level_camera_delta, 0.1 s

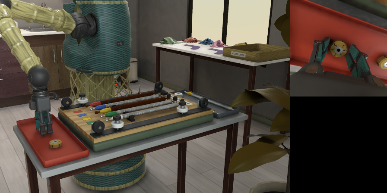R -444 530 1275, -1 100 1, 54 1 -84, 60. Base. Camera 556, 0 29 96, 100 1 0

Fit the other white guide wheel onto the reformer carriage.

R500489501 B500500500
